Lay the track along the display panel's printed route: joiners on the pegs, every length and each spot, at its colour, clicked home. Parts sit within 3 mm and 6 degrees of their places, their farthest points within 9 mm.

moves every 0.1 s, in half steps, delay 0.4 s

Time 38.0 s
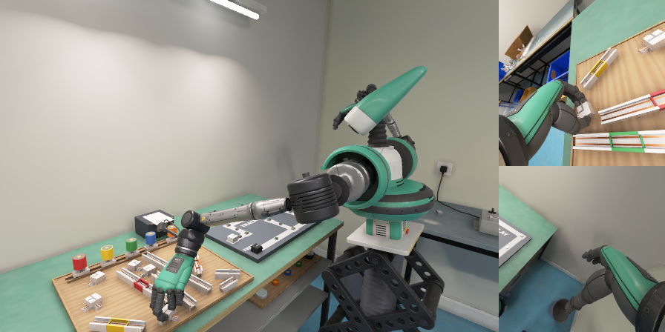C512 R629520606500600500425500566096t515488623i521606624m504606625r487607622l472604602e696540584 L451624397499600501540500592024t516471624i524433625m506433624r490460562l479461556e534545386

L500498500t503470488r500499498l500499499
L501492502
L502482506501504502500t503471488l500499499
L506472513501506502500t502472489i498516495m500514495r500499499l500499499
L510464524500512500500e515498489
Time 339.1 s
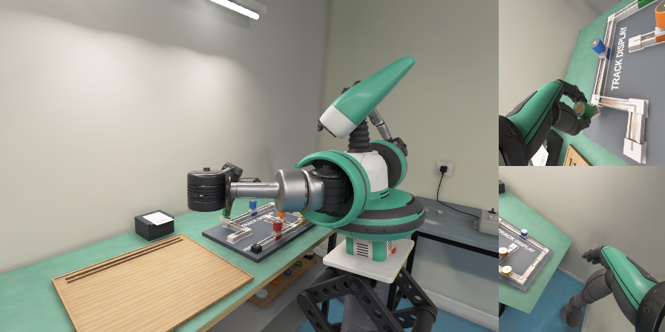C512 R599520573500600500425500567096t515488623i521606624m504606625r487607622l472604602e666540550 L483603517482598502499502400027t515473624i524431625m507430625r490457556l478458551e474549407

L597498563502526506500
L596498561502526506500t503476492
L598500560502528506500t502477492i499512496m500511496
L599498562504528505500t502478493e535500581
L597498563504526505500i498512497e541498580
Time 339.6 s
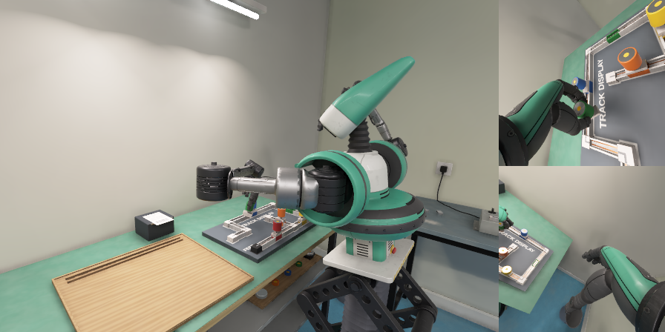C512 R599520573500600500425500567096t515488623i521606624m504606625r487607622l472604602e666540551 L508603533478597508476502403027t515473624i524431625m506430625r490457556l478458551e476549427

L596500561504526505500t502477492i498512497e546500576
L596498561504526505500t502476492m500512496e553502573
L597500558504528505500e560504572
L589498555504526505500
L579500551503522503500
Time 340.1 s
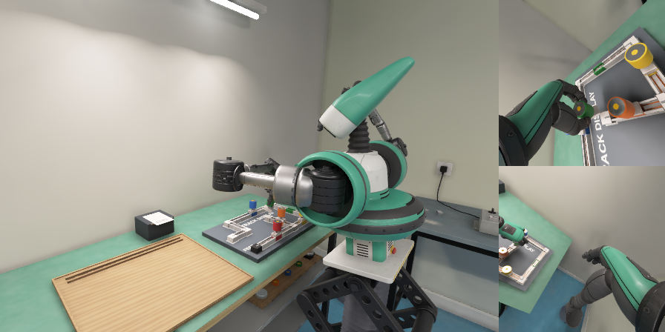C512 R599521573500600500425500567096t515488623i521606624m504606625r487607622l472604602e666540551 L532603549476596515454502411027t515473624i524431625m506430625r490457556l478458551e485549448

L564502542505518502500e549528542
L548508529504514500500e536534528
L529510518503508501500e524524516
L515508509
L508504503502502499500
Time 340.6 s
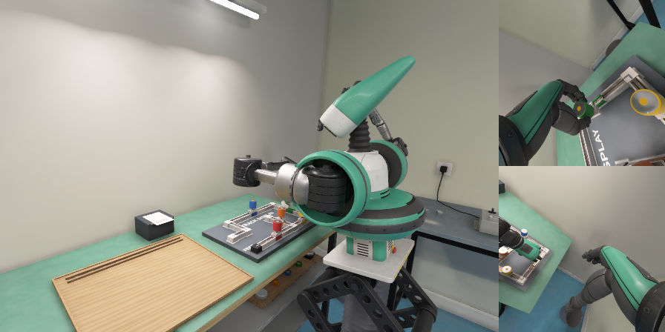C512 R599521573500600500425500567096t515488623i521606624m504606625r487607622l472604602e666540550 L555603563477595522436502423027t515473624i524431625m506430625r490457556l478458551e499550465

L502504499
hold
hold
hold
L500500500
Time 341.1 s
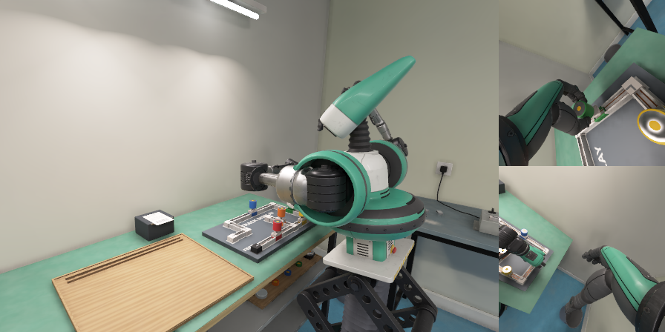C512 R599520573500600500425500567096t515488623i521606624m504606625r487607622l472604602e666540550 L561606567478594525432503427027t515473624i524431625m506430625r490457556l478458551e505555470

L500500500501500502500
L498504501502500504500
L500508500502498506500
L500514500
L501514497e502520499
L503510497499500498500e501524497
L506504493497500497500e501522497
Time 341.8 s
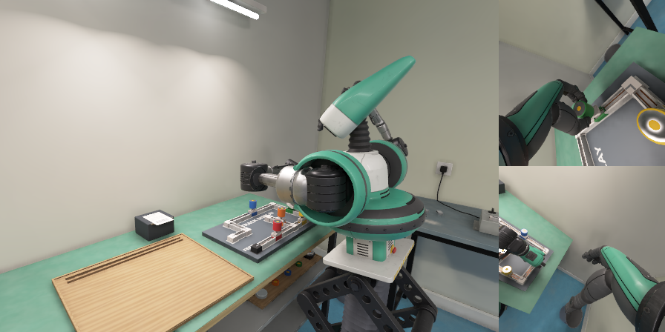C512 R599520573500600500425500567096t515488623i521606624m504606625r487607622l472604602e666540550 L561606567477594526432503427027t515473624i524431625m506430625r490457556l478458551e505555470

L505498496495500493500
L501500497492500491500
L498500501492500491500
L498504501493500494500
L498504501497500497500
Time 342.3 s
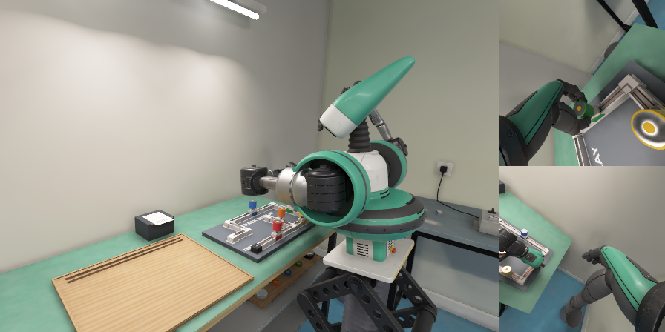C512 R599520573500600500425500567096t515488623i521606624m504606625r487607622l472604602e666540550 L561609567476594525433503426027t515473624i524431625m506430625r490457556l478458551e506559469

hold
hold
L500502500
L500500500t502482495i498510498m500509497
Lt501494499i499503499m500503499
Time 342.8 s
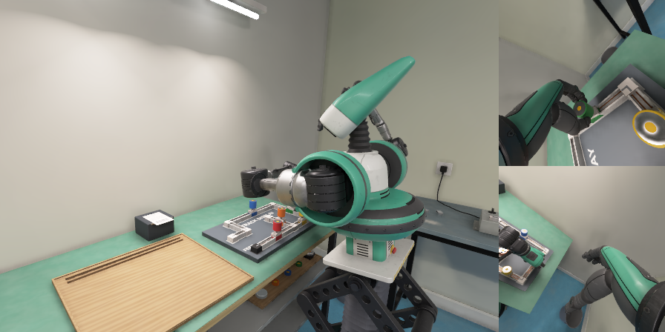C512 R599520573500600500425500567096t515488623i521606624m504606625r487607622l472604602e666540550 L561609567482596520433503426027t515473624i524431625m506430625r490457556l478458551e507561470

Lt500501500i500499500m500499500
Lt500501500m500499500
Lt500501500i500498500m500498500
Lt500502500i500498500m500498500
Lt500503500i500497500m500497500
Li500498500
Lt500503500m500499500r500500503l501502502
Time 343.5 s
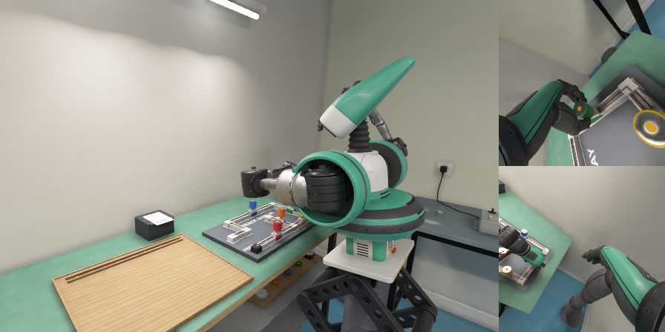C512 R599520573500600500425500567096t515488623i521606624m504606625r487607622l472604602e666540550 L561609567482596520433503426032t514476624i524429625m506428625r490457556l478458551e507561470

L502494499m500501500r500501504l500501503
L503490497t501501500r500502507l501502506
L505480496l500500504
L506474493r500499503l500500502
L509470492r500500502l500500502
L508472492r500500502
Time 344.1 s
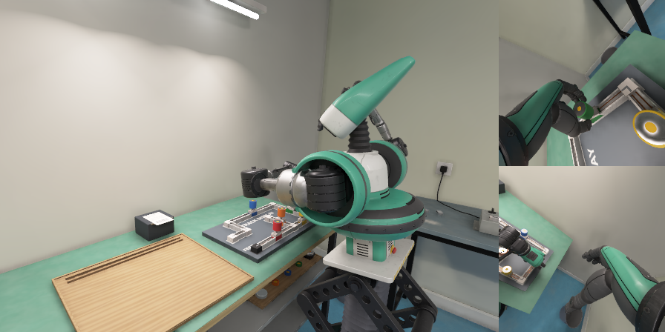C512 R599520573500600500425500567096t515488623i521606624m504606625r487607622l472604602e666540550 L561609567482596520433503426038t514479624i524427625m506426625r490458559l478460553e507561470

L502476490501500502500
L496484486503498503500l501500501
L488492481505498507500r500501501
L482500477507498510500
L483506481504500509500l500501501
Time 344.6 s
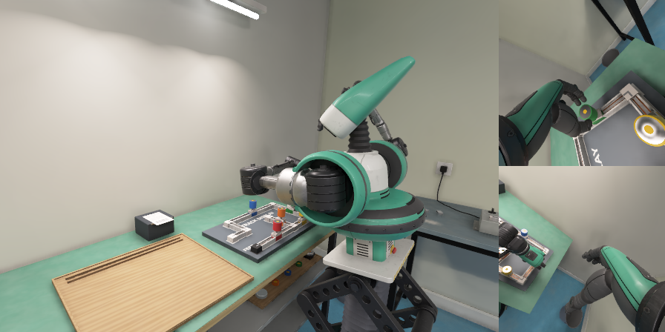C512 R599520573500600500425500567096t515488623i521606624m504606625r487607622l472604602e666540550 L563603565482596520433503426038t515479624i524427625m506427625r490459565l478460558e506558470

L488510488502500506500
L494508496
L496504502
L494504507492500492500
L490504511485500485500
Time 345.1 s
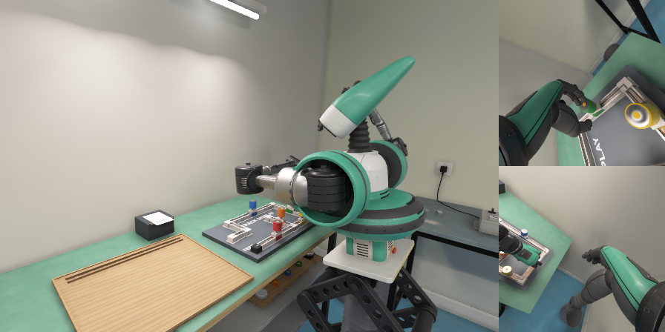C512 R599520573500600500425500567096t515488623i521606624m504606625r487607622l472604602e666540550 L559602561476594524433502426038t515479624i524427625m506427625r490460566l478461559e501557467

L481504517479500476500e509504507
L476504521475500474500e516500513
L475504522475500474500m500499501e520494515
L477508518479500476500e521492517
L483514512485498485500i500498501e514494511
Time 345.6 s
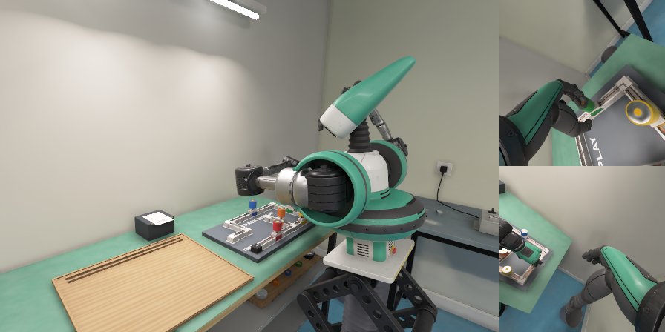C512 R599520572500600500425500567096t515488623i521606624m504606625r487607622l472604602e666540550 L558603562482597518433501426037t515479624i524427625m506427625r490460566l478461560e502558467

L492522506492498492500e508500508
L496526502e504504505
L498530501
L498532501
L499532503
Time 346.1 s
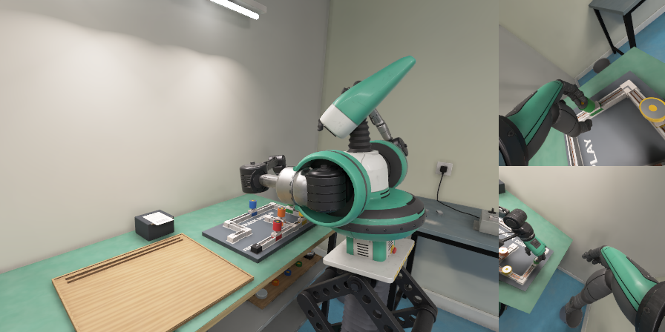C512 R599520572500600500425500567096t515488623i521606624m504606625r487607622l472604602e666540550 L554603565501600502434502425037t515479624i524427625m506427625r490460566l478461560e506557470

L499530503i500495501m501497501
hold
Li500493502m501495502
Lm501494502
Li500492502
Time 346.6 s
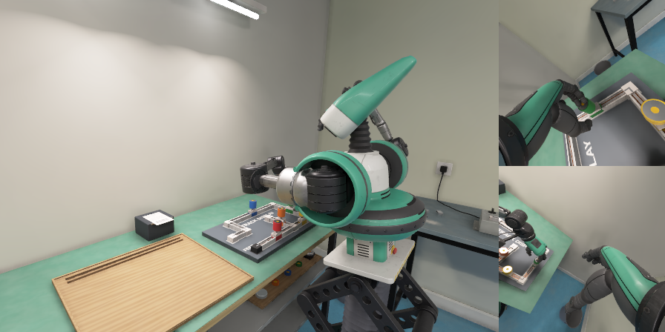C512 R599520572500600500425500567096t515488623i521606624m504606625r487607622l472604602e666540550 L554604566503600504434505425035t515479624i524430624m506429624r490460566l478461560e506557470

L497522497i500491502m500493502
L493506494i500491502
L493496494i500491502m500494502
L497492499
L500484500
L502474499i500504499m500503499
L499462498t500507500i500500499m500498499
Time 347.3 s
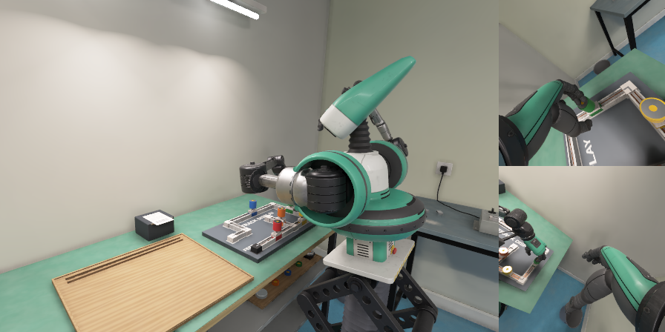C512 R599520572500600500425500567096t515488623i521606624m504606625r487607622l472604602e666540550 L554603565502600502434503425040t515479624i524425626m506424626r490460566l478461560e505556470

L500454500t500512500i500494499m500492499e501468502
L506446493t500515500i500488499m500487499e496454500
L523444482e491450495
L534450468i500495500e488460492
L539456464m500499500e486470489
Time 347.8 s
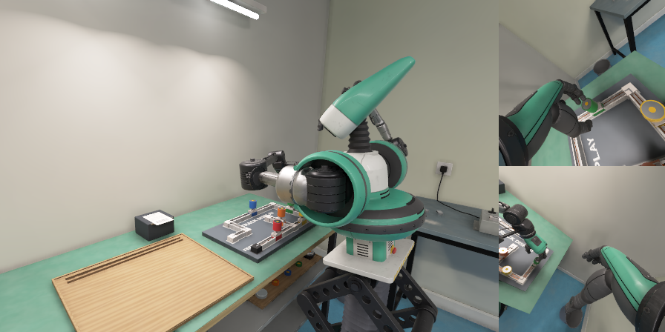C512 R599520573500600500425500567096t515488623i521606624m504606625r487607622l472604602e666540551 L553597565501600502434502425046t515483624i524422626m506422626r490460566l478461560e505554470

L534468468e490478491
L525480478
L514490487
L507496495
hold
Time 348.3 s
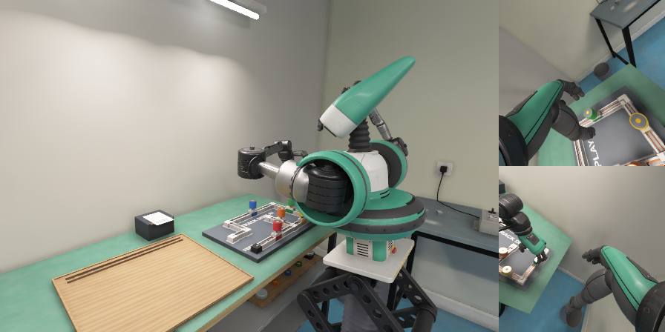C512 R599520573500600500425500567096t515488623i521606624m504606625r487607622l472604602e666540550 L560585559501600502434502425070t515495624i524410625m507410625r490460566l478461560e503543468

hold
L495500493t500493500i500505500m500506500
L488502488t500488500i500511500m500511500
L477506477t500487500i500511500m500512500
L467512464t500490500i500511500m500510500
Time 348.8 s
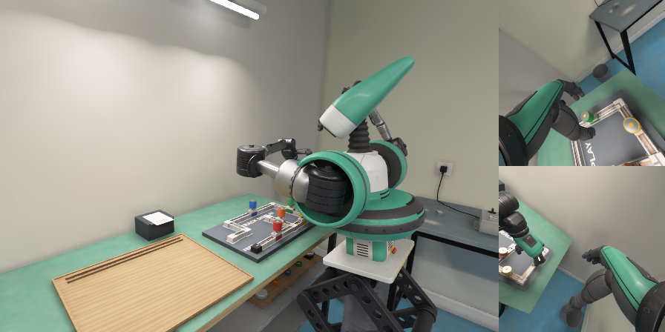C512 R599520573500600500425500567096t515488623i521606624m504606625r487607622l472604602e666540551 L563583557501600501434501425070t515496624i524410626m507411625r490460566l478461560e502541467

L454520450t500493499i500503499m500503499r500500499l501500499
L444526437t500501500i500502500m500501500r500499500l501500500e447510442
L437536429t500502500i500501500e444514431
L433540426t501489498i499508499m500507499r500500499l500499499e445518424
L440546432t500499500i500502500m500501500r500501500l500500501e454524428
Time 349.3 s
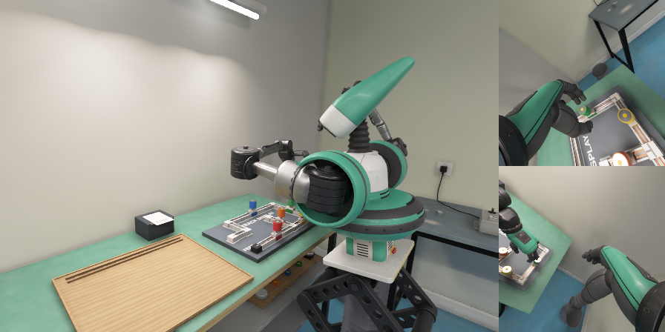C512 R599520573500600500425500567096t515488623i521606624m504606625r487607622l472604602e666540551 L558585551501600502434502425043t515482624i524424626m506424625r490460566l478461560e497542463

L449540443t500493500i500503500m500503500r500500499l500499500
L461534456t499504501i501498501m500498501r500500501l500500501
L471528469
L484518483i500498500
L492510492t500502500
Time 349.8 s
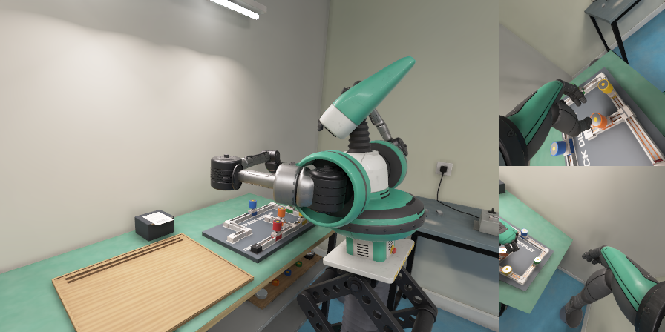C512 R599520572500600500425500567096t515488623i521606624m504606625r487607622l472604602e666540550 L542594535501600502434502425034t516477623i523428625m506427624r490460566l479461559e483547446

hold
hold
L500500500
hold
hold
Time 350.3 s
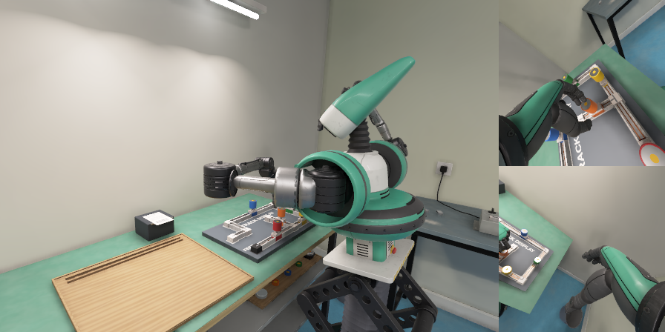C512 R599520573500600500425500567096t515488623i521606624m504606625r487607622l472604602e666540550 L537600529501600502434502425038t515479624i524427625m506426625r490460566l478461560e480550437

L497506499497500499500
L497512499
L497516499
L500516500
L499516498
L498518496
L498518494
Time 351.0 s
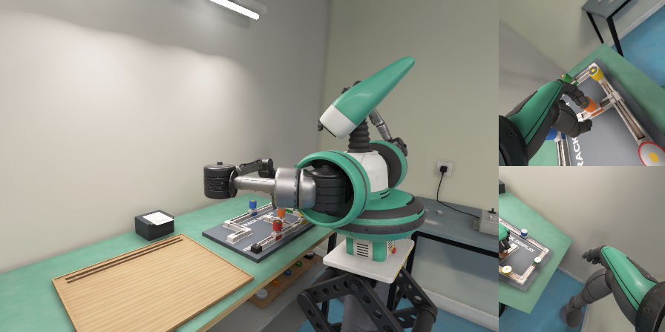C512 R599520573500600500425500567096t515488623i521606624m504606625r487607622l472604602e666540551 L536602529501600500434501425038t515480624i524426625m506426625r490460566l478461560e480551437

L496524495
L497528497
L497530497
L499528498m500497502
L500528500i500496502
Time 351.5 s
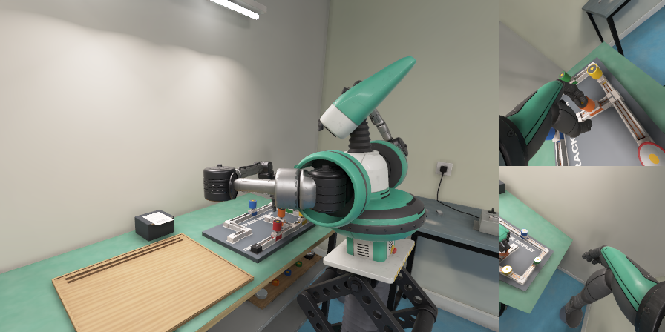C512 R599520572500600500425500567096t515488623i521606624m504606625r487607622l472604602e666540550 L536604529502600502434502425037t515480624i523427625m506427625r490460566l478461560e479553437

Lm500496502
Lm500494502
Li501493503m500493503
Li501492503m500492503
Li501491503m500492503
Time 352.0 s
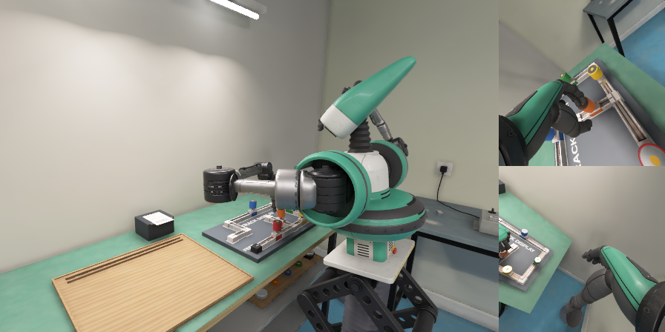C512 R599520572500600500425500567096t515488623i521606624m504606625r487607622l472604602e666540550 L537604529503600503434504425034t515480624i523430624m506430624r490460566l478461560e479554436

L497522497m500492502
L495506493i501490502e500488500
L495496493i501490501m501493502e500484500
L498492496e501486502
L500486500i500498499e500488504
L502474499i500505499m500502499
L500464500t500507500i499500499m499499498
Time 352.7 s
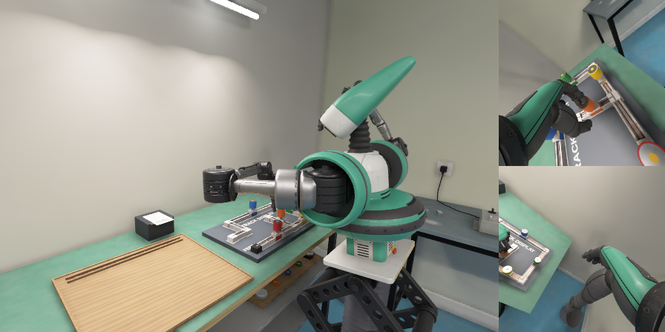C512 R599520572500600500425500567096t515488623i521606624m504606625r487607622l472604602e666540550 L536603528503600502434503425039t515480624i524427626m506425626r490460566l478461560e479553436

L500450500t500512500i499493499m499493498
L508446492t500515500i500488499m500488499
L522444480i500491500
L535450470
L538456466m500499500
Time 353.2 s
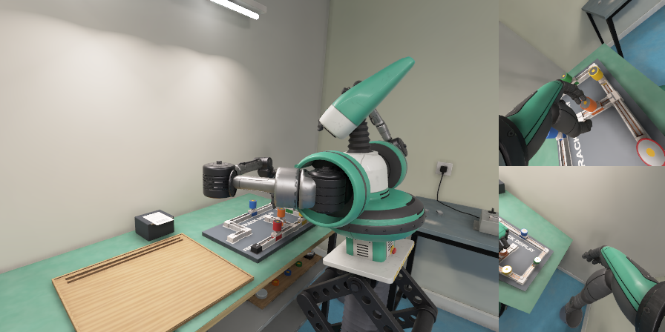C512 R599520573500600500425500567096t515488623i521606624m504606625r487607622l472604602e666540551 L536599528501600501434501425044t515481624i524423626m507422626r490460566l478461560e479549436

L535468470e499476492
L523480477e499482492
L514490487e501488497
L507496495
hold
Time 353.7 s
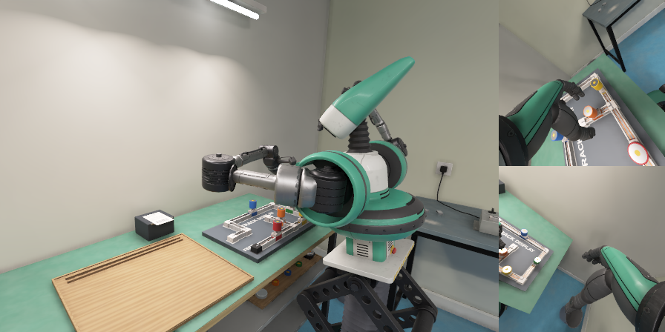C512 R599520573500600500425500567096t515488623i521606624m504606625r487607622l472604602e666540551 L541586523501600501434501425070t515496624i524411626m507410625r490460566l478461560e479544435

hold
hold
hold
hold
hold
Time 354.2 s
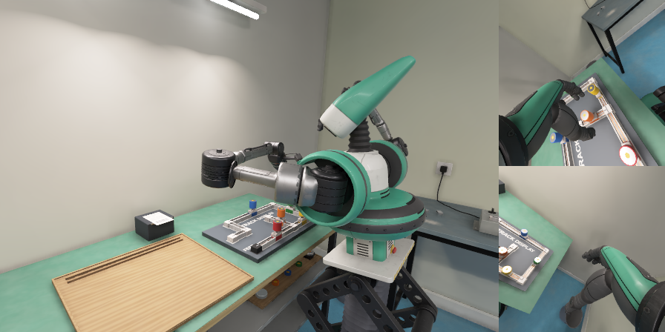C512 R599520573500600500425500567096t515488623i521606624m504606625r487607622l472604602e666540550 L545583519501600500434501425070t515496624i524411626m506411625r490460566l478461560e479541434

hold
hold
hold
hold
hold
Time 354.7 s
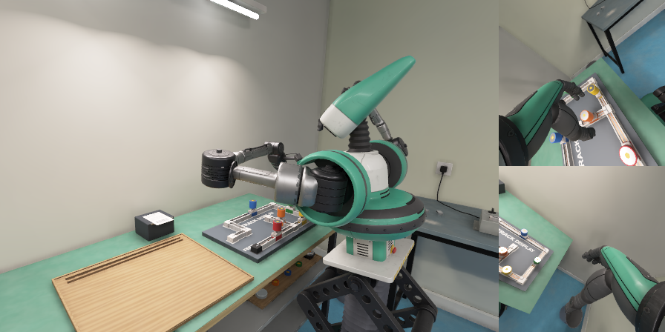C512 R599520573500600500425500567096t515488623i521606624m504606625r487607622l472604602e666540550 L545583519501600500434501425070t515496624i524411626m506411625r490460566l478461560e479541434

hold
hold
hold
hold
hold
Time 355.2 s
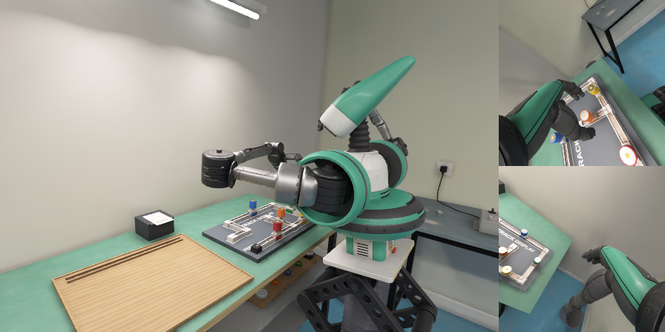C512 R599520573500600500425500567096t515488623i521606624m504606625r487607622l472604602e666540550 L545583519501600500434501425070t515496624i524411626m506411625r490460566l478461560e479541434

done
